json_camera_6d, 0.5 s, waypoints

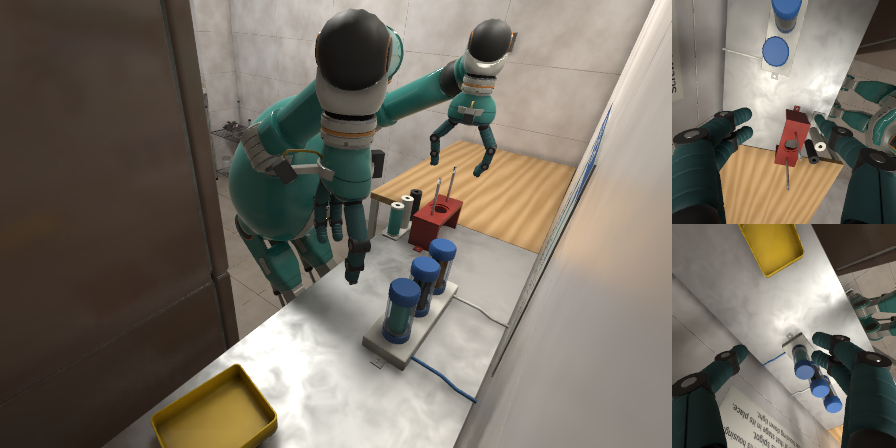R 4 33 446, -6 85 52, -32 -51 80, 71, tips 0 -49 146, 12 39 147, -12 39 147. L 267 -132 729, -5 85 53, -89 -28 36, 76, tips 0 50 146, 12 -43 147, -12 -43 147. Base. Camera 565, 5 -85 -52
{"right": {"position": [0.004, 0.033, 0.446], "rotation": [-0.947, 0.121, -0.298, -0.316, -0.512, 0.799], "gripper": 0.071, "thumb": [0.000, -0.049, 0.146], "index": [0.012, 0.039, 0.147], "middle": [-0.012, 0.039, 0.147]}, "left": {"position": [0.267, -0.132, 0.729], "rotation": [-0.450, 0.451, -0.771, -0.891, -0.278, 0.358], "gripper": 0.076, "thumb": [0.000, 0.050, 0.146], "index": [0.012, -0.043, 0.147], "middle": [-0.012, -0.043, 0.147]}, "base": [0.000, 0.000, 0.000]}

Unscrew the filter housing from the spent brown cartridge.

{"right": {"position": [-0.071, 0.099, 0.424], "rotation": [-0.682, 0.343, -0.645, -0.729, -0.387, 0.565], "gripper": 0.050, "thumb": [0.000, -0.033, 0.145], "index": [0.012, 0.027, 0.146], "middle": [-0.012, 0.027, 0.146]}, "left": {"position": [0.247, -0.048, 0.693], "rotation": [-0.925, 0.158, -0.345, -0.376, -0.504, 0.778], "gripper": 0.060, "thumb": [0.000, 0.038, 0.145], "index": [0.012, -0.036, 0.146], "middle": [-0.012, -0.036, 0.146]}, "base": [0.000, 0.000, 0.000]}
